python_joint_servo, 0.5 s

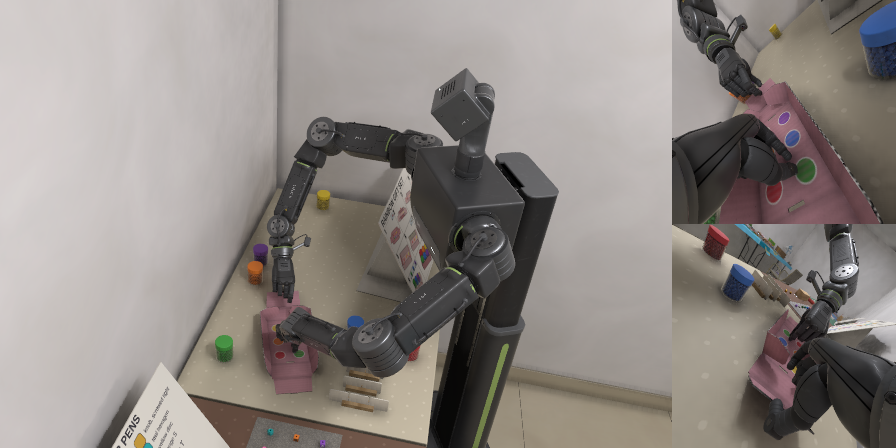R joints 82 49 -132 91 -16 26 69, 430 -183 34, 2 15 -99, 8 99 15, 28, tips 13 12 90, 13 68 91, 5 37 63, -8 34 56, -18 33 50. L joints 65 25 -104 83 94 -32 -41, 444 -11 14, 0 0 -100, -1 100 0, 0, tips 13 -30 105, 13 -48 106, 6 -37 62, -8 -34 56, -18 -33 50. Torso joints 779. Base. Camera 697 1204 1335, -22 -78 -59, -97 23 6
right.servo_j([1.436, 0.863, -2.305, 1.595, -0.276, 0.455, 1.209])
right.gripper.move(0.028)
right.move_thumb(0.013, 0.012, 0.090)
right.move_index(0.013, 0.068, 0.091)
right.move_middle(0.005, 0.037, 0.063)
right.move_ring(-0.008, 0.034, 0.056)
right.move_little(-0.018, 0.033, 0.050)
left.servo_j([1.127, 0.429, -1.820, 1.451, 1.634, -0.551, -0.711])
left.gripper.move(0.000)
left.move_thumb(0.013, -0.030, 0.105)
left.move_index(0.013, -0.048, 0.106)
left.move_middle(0.006, -0.037, 0.062)
left.move_ring(-0.008, -0.034, 0.056)
left.move_little(-0.018, -0.033, 0.050)
torso.move(0.779)
base.move(0.000, 0.000, 0.000)

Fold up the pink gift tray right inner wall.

right.servo_j([1.337, 0.907, -2.219, 1.518, -0.316, 0.528, 1.171])
right.gripper.move(0.027)
right.move_thumb(0.013, 0.013, 0.090)
right.move_index(0.013, 0.067, 0.091)
right.move_ring(-0.009, 0.034, 0.055)
left.servo_j([1.110, 0.421, -1.821, 1.429, 1.639, -0.544, -0.730])
left.gripper.move(0.004)
left.move_thumb(0.014, -0.031, 0.104)
left.move_index(0.011, -0.060, 0.107)
left.move_middle(0.005, -0.037, 0.062)
torso.move(0.778)
